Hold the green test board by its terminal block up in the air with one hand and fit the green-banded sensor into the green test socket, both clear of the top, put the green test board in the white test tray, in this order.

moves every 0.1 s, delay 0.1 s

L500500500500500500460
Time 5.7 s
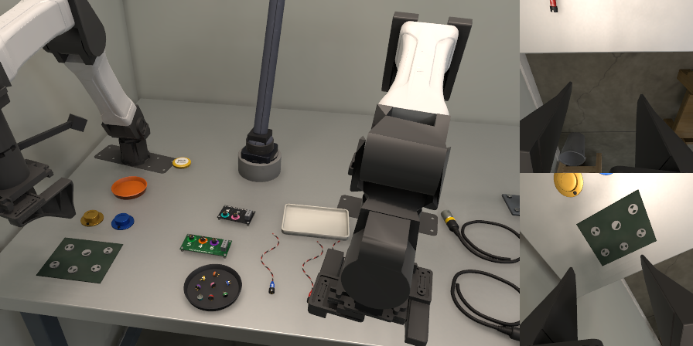C535 R419618388501600502594500467075 L540619342500600502594501466075

L497500501500504501460
L492501503499511502460
L485504506498524503500
L476508510497538504500
L469509511496547506460
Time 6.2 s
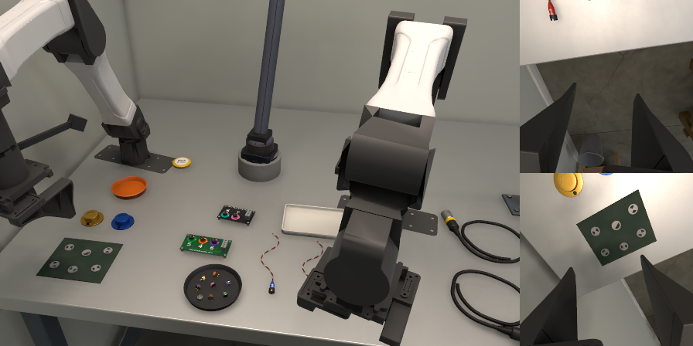C535 R419618388501600502594500467075 L536621344498600502585502447055

L466509511495549506478
L464509512495549506500
L463509515495549505500
L462508517495548505500
L460507518495549506500
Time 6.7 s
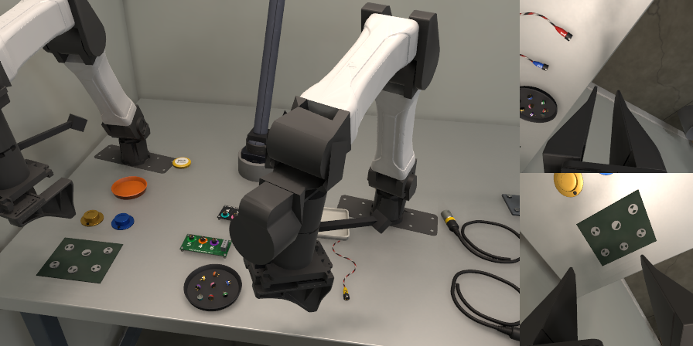C535 R419618388501600502594500467075 L520627349490600500518501402022

L460506519494549506500
L460506522494549506500
L459506526493548506500
L459507530493548507500
L463506530494544507500
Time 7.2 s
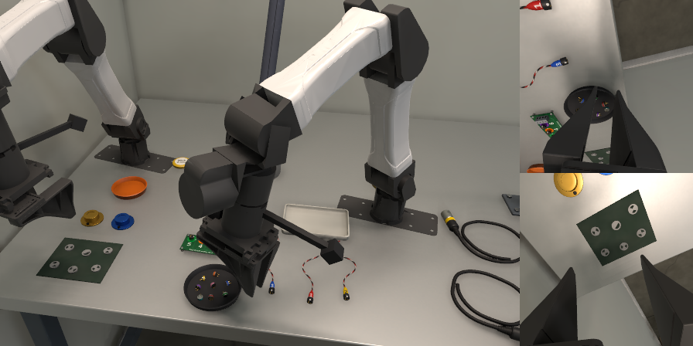C535 R419618388501600502594500467075 L500631359482598502441490420022

L470504527495537506500
L477502521496527504500
L486500515497518503500
L492499509498511503500
L496499505499505502500
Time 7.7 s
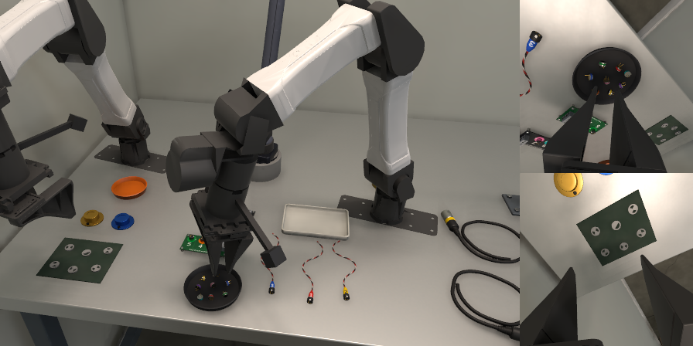C535 R419618388501600502594500467075 L489633369477597506411481458022

hold
hold
L499499501500501500492
L500505499500502496500
L502512497501503492500
L502515496501504490500
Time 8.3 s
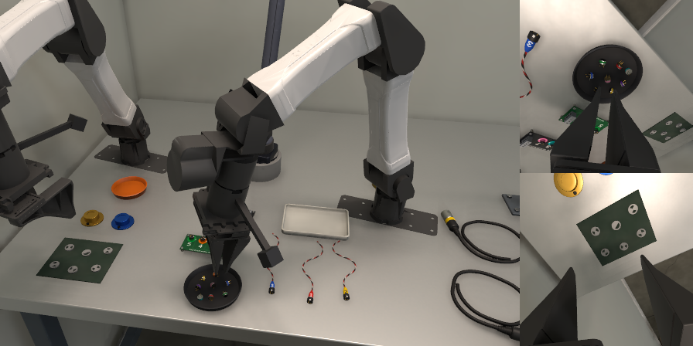C535 R419618388501600502594500467075 L489634370479597506410483461014

L501515496502505490500
L501512496501504492500
L500509498501503494500
L501506498
hold
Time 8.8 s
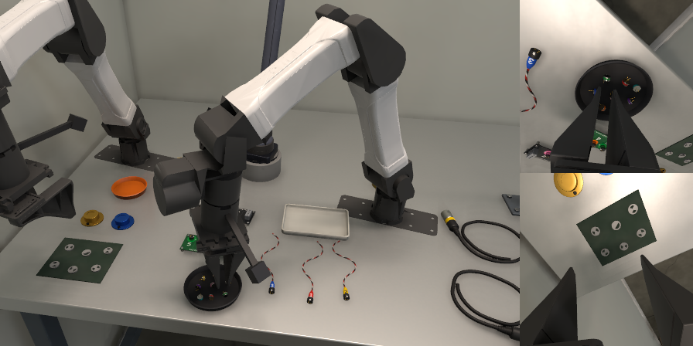C535 R419618388501600502594500467075 L490640368492599509406496466014

hold
hold
L500503499500502498500
L500506499501503497500
L500508498501503497500
L500508499501504497500
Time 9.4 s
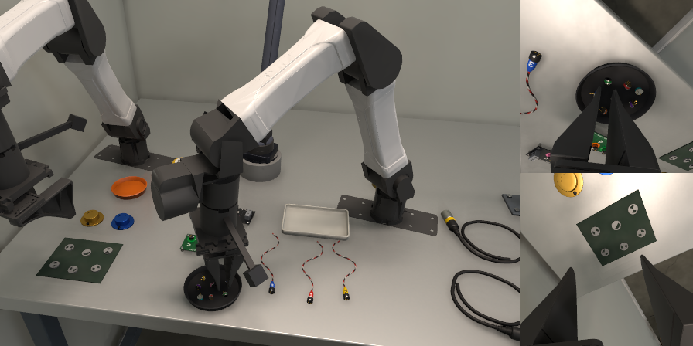C535 R419618388501600502594500467075 L490641368495599510406498467014

L500506499501503497500
L499504499
L499503498500501499500
L500502498500501499500
hold
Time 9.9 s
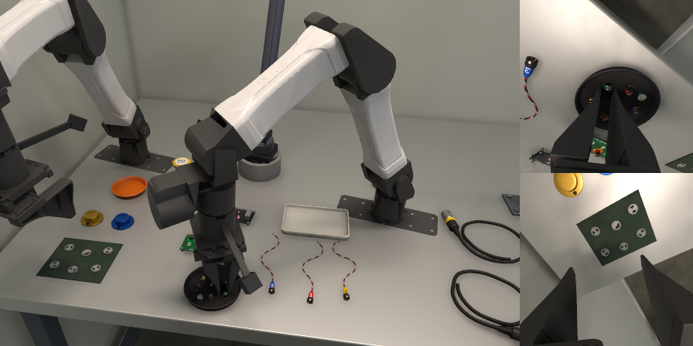C535 R419618388501600502594500467075 L490643368498599512405501470014

hold
L500502498500501498497
L500503499500501498496
L500503499501500498500
L500503499501500498497
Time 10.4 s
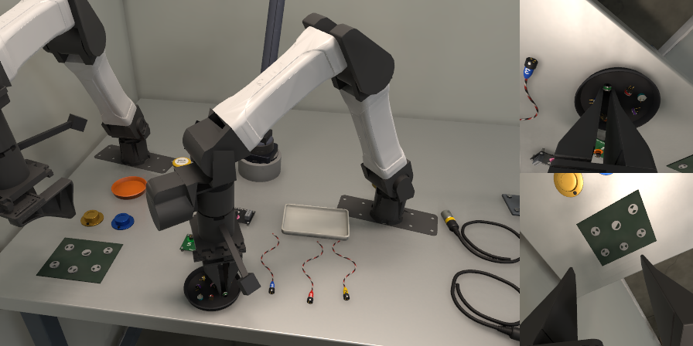C535 R419618388501600502594500467075 L490643368499599512404503471010

hold
L501503500500501498497
hold
hold
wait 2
L501503500501500498508
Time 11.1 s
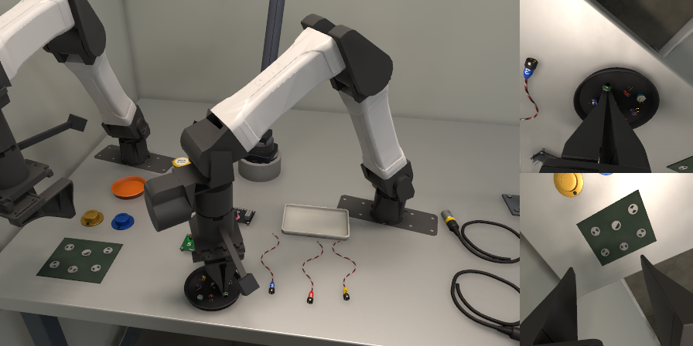C535 R419618388501600502594500467075 L490643368500599512404504472002

hold
L500503501
hold
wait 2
L499490499500500500500
L498477498499500501500
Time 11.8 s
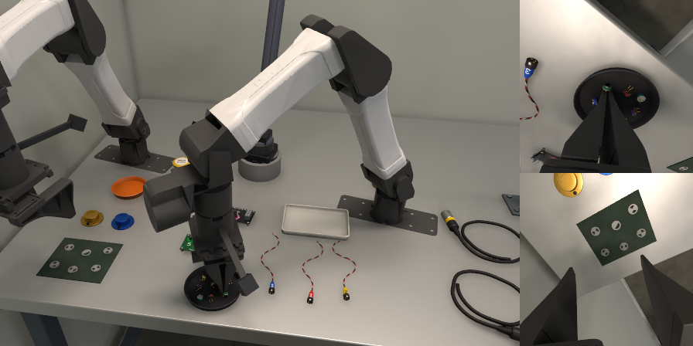C535 R419618388501600502594500467075 L490643368501599513404504471002

L497474499
L498476498
L498483498
hold
hold
